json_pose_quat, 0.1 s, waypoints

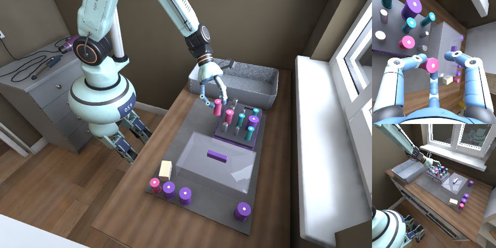R 534 -21 193, 53 -48 -70, -32 -88 35, 39, tips 0 -25 145, 28 16 147, -21 12 146. Base. Camera 613 -547 638, -26 62 -74, 93 37 -1
{"arm": {"position": [0.534, -0.021, 0.193], "rotation": [0.227, 0.917, -0.099, 0.313], "gripper": 0.039, "thumb": [0.000, -0.025, 0.145], "index": [0.028, 0.016, 0.147], "middle": [-0.021, 0.012, 0.146]}, "base": [0.000, 0.000, 0.000]}

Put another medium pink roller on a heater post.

{"arm": {"position": [0.591, 0.026, 0.217], "rotation": [0.227, 0.916, -0.103, 0.313], "gripper": 0.024, "thumb": [0.000, -0.021, 0.144], "middle": [-0.016, 0.006, 0.144]}}
